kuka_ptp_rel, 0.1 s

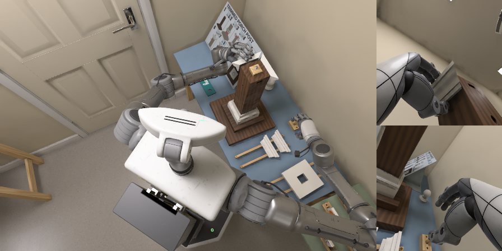R joints 23 81 -61 113 -35 -6 104, 543 -299 857, 30 22 -93, 76 54 37, 54, tips 13 16 134, 25 86 135, 7 86 136, -12 87 132. L joints 45 25 -48 65 8 83 73, 602 27 1092, -33 -93 16, -7 -14 -99, 40, tips 14 -22 134, 25 -78 135, 6 -79 135, -11 -80 131. Torso joints 717. Base. Camera -39 -141 1997, 27 25 -93, 51 -86 -8

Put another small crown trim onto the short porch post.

R: PTP_REL {A1 -0.09, A2 0.00, A3 0.10, A4 -0.01, A5 -0.02, A6 0.04, A7 0.00}
R: GRIP(53.6)
L: PTP_REL {A1 -0.06, A2 -0.01, A3 0.00, A4 0.17, A5 -0.05, A6 -0.14, A7 -0.05}
L: GRIP(25.5)
L: SET_thumb({thumb_x 1.5, thumb_y 16.0, thumb_z 4.0})
L: SET_index({index_x 0.9, index_y -7.5, index_z 1.6})
L: SET_middle({middle_x -0.4, middle_y -4.5, middle_z 0.4})
L: SET_ring({ring_x -0.1, ring_y -1.3, ring_z 0.5})
